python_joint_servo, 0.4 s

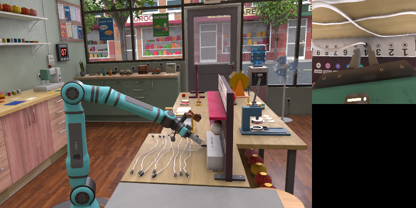R joints -23 -4 120 113 -26 -111, 724 184 59, 83 -9 -55, -2 98 -19, 22. Camera 837 -1277 611, -23 95 -22, 97 23 -4
arm.servo_j([-0.403, -0.066, 2.094, 1.974, -0.460, -1.944])
arm.gripper.move(0.022)

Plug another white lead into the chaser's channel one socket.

arm.servo_j([-0.398, -0.131, 2.119, 2.001, -0.663, -1.754])
